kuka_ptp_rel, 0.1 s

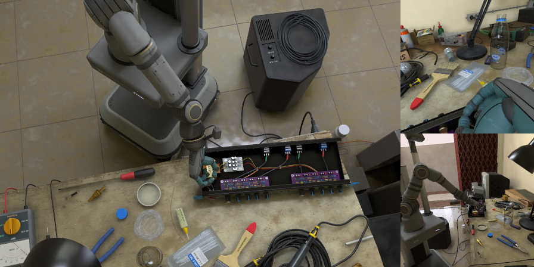R joints -39 24 31 118 65 -25 9, 282 476 775, -10 74 -67, 99 -1 -16, 0, tips 15 32 90, 16 46 91, 6 36 60. Torso joints 368. Camera 464 552 1806, -25 -17 -95, -56 83 0

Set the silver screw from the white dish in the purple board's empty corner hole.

PTP_REL {A1 -2.32, A2 2.46, A3 1.10, A4 -3.59, A5 4.23, A6 -2.77, A7 -3.87}
GRIP(0.3)
